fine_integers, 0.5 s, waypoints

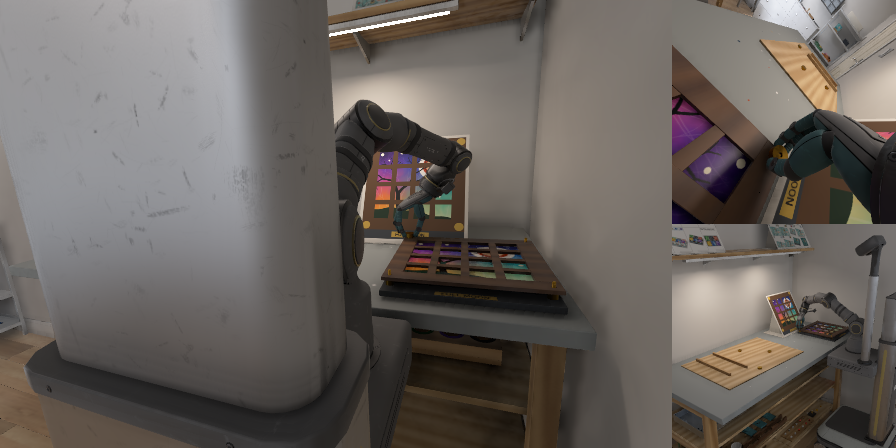R 533 -44 48, 0 0 -100, -1 100 0, 17, tips 14 24 104, 18 53 106, 3 55 105. Base. Camera -322 -174 273, 91 36 -22, 35 -93 -6
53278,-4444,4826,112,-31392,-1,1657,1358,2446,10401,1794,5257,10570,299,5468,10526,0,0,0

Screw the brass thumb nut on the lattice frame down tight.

53545,-4298,4914,-14030,-28112,18,149,1340,3865,9958,1703,4122,10155,399,4770,10319,7,0,-1
